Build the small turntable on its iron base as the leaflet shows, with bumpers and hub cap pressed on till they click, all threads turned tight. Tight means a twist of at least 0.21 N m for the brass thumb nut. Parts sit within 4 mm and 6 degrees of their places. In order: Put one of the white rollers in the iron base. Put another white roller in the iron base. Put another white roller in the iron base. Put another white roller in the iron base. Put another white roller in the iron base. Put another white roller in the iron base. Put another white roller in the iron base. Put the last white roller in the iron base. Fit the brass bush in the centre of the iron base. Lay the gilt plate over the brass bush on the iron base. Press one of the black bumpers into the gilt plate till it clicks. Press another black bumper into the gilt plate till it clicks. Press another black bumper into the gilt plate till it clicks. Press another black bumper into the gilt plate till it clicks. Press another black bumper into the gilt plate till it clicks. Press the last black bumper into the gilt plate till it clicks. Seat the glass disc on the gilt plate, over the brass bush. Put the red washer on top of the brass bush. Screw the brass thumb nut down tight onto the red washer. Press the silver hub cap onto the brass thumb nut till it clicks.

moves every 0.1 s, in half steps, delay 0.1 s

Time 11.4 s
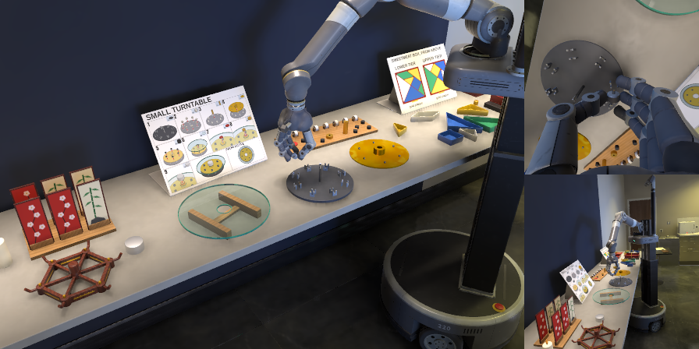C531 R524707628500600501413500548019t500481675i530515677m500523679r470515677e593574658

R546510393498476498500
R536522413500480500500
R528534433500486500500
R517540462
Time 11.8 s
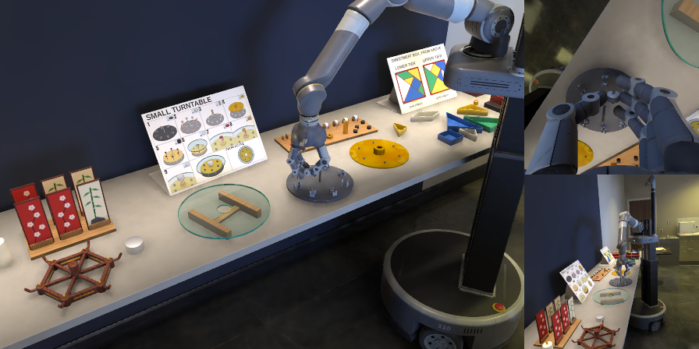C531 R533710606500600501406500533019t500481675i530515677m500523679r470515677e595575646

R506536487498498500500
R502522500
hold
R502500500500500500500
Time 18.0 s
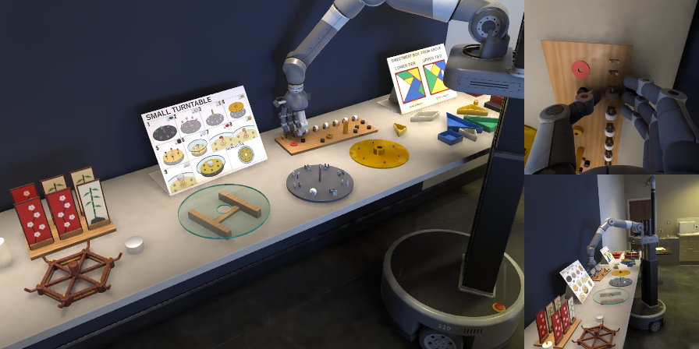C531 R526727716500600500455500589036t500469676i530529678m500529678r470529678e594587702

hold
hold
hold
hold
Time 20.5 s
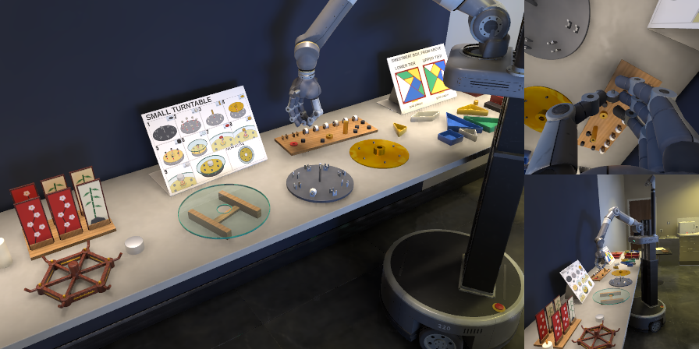C531 R535701683499600500419499559019t500480675i530514677m500522679r470514677e602559689

R533502377500452498500e498488449
R531500380500452498500e500490449
R531498380500450498500
R531500380500452500500
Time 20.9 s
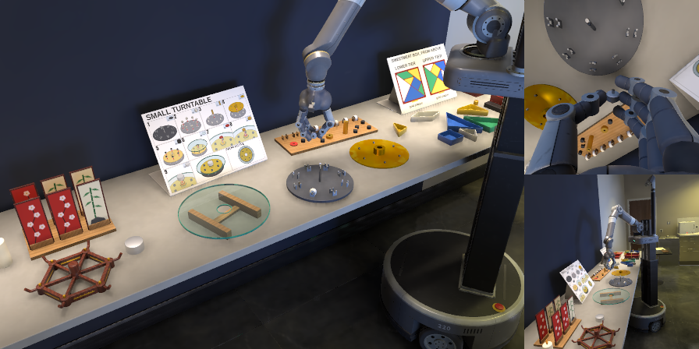C531 R542701656500600500403500524019t500480675i530514677m500522679r470514677e602556678

R531500378498452500500
R531504380500452498500
R532512382500452498500
R529526388500454500500
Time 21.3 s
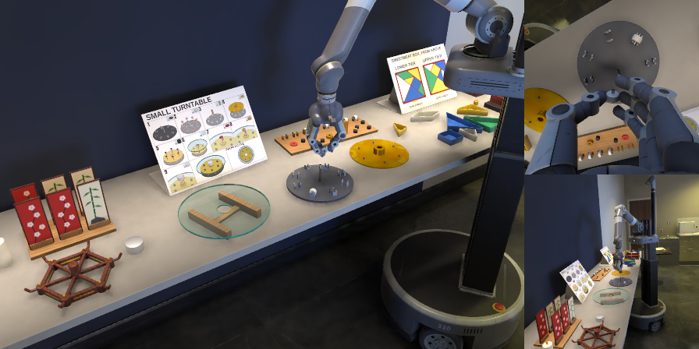C531 R549702629500600500401500487019t500480675i530514677m500522679r470514677e601556665

R527542399498460500500
R521558422498468500500
R513566453500480502500
R506560476500490502500
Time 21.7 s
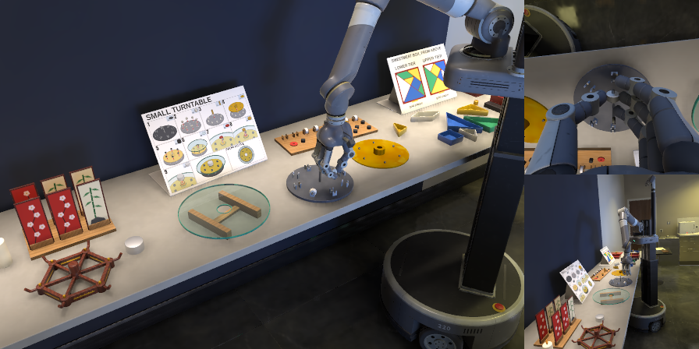C531 R554712609500600500408500460019t500480675i530514677m500522679r470514677e598564653

R504546491498496500500
R500528500
R500512502
hold
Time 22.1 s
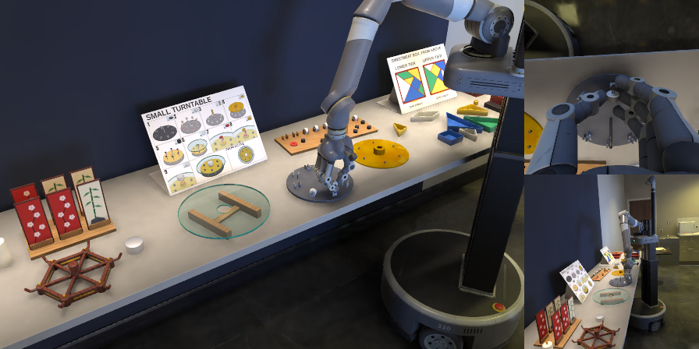C531 R554721607500600500410500457019t500480675i530514677m500522679r470514677e595572649

Rm500489497
hold
hold
R498512502
R496524503
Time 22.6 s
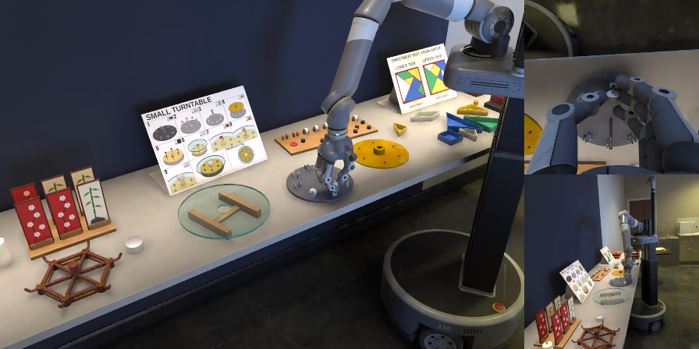C531 R554721607500600500410500457019t500480675i530514677m500522679r470514677e595572649

R498526502
R498524500500502502500
R500516500
R500510500
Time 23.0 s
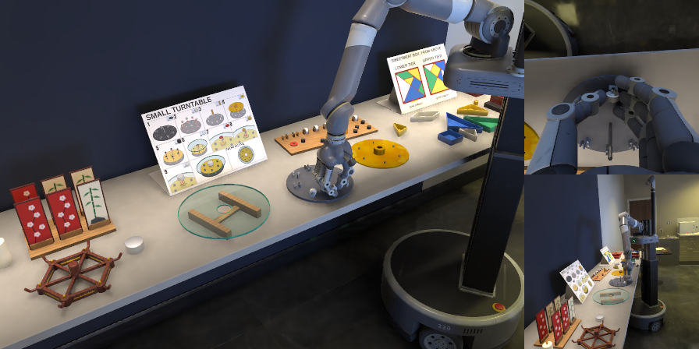C531 R554727607500600500409500458019t500480675i530514677m500522679r470514677e594577648

hold
R500502502
hold
hold
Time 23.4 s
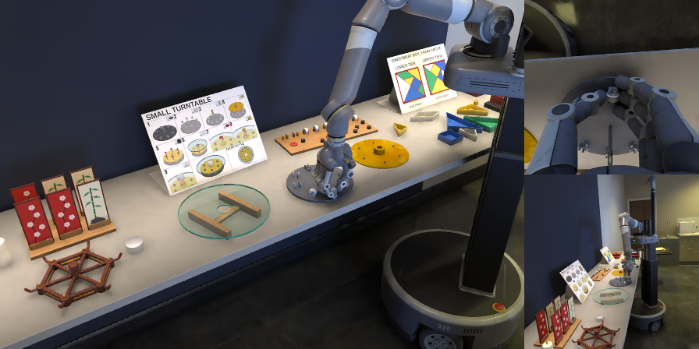C531 R554728607499600500409499458019t500480675i530514677m500522679r470514677e594578647

Rt500503499m500494498
R500500500502498500500t500501500m500499500
Rt500498500i500502500m500502500r500502500
R500496500500500500500t500497500i500503500m500503500r500503500
R500474500t500496500i500505500m500504500r500505500e503482516
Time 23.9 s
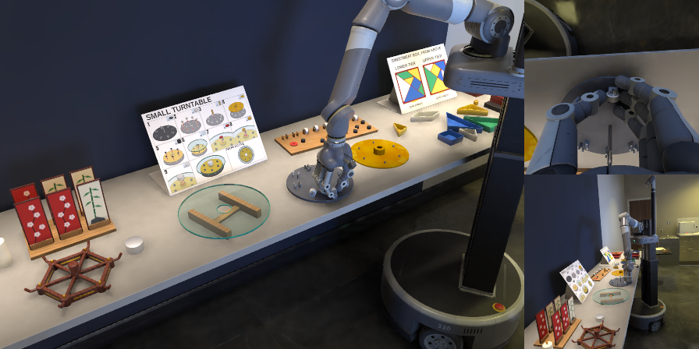C531 R554728607499600501410500457022t500479675i530515677m500524679r470515677e594578647

R501446504500502500500t500492500i500511500m500506499r500511500e509462523
R500414518500508500500i500511501m500504499r500511501e520434531
R495398538500516498500e529420541
R490412571500528498500t500497501
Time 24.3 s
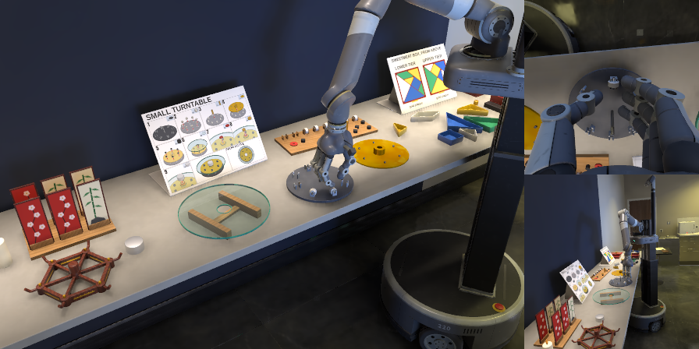C531 R553714610499600500408499461034t500472675i530525677m500529678r470525677e596569651

R485436601500538498500i500502501r500502501
R483462620500544498500m500499500
R480480626500548500500
R480494626500548500500
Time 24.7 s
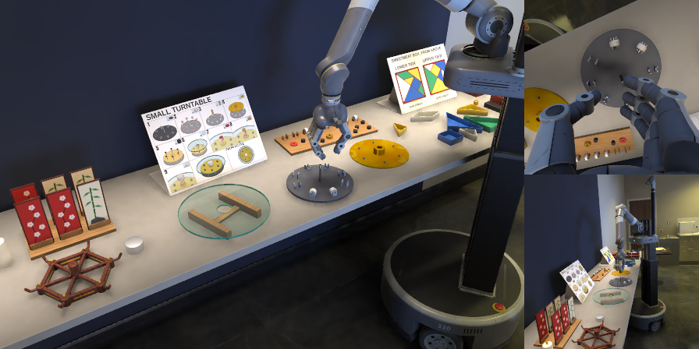C531 R550701632499600500400499490036t500470676i530528678m500529678r470528678e602555664

R482498626500548498500
R482498628500550498500
R480498628500548500500
R480500626500548500500
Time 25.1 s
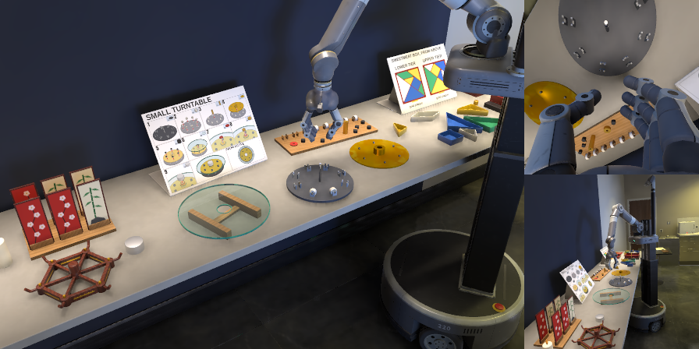C531 R546701660500600500404500528035t500469676i530528678m500528678r470528678e604553677

R482500626500548500500e503508558
R482500626502548500500e505510558
R482500626502548500500
R480506626500548502500
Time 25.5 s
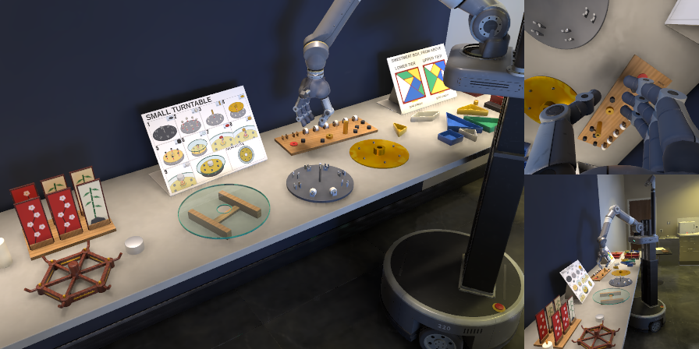C531 R542701688500600500420500561035t500469676i530528678m500528678r470528678e605555690

R481516622500548502500
R482532614500544500500
R485548599500536500500
R489562569500526502500
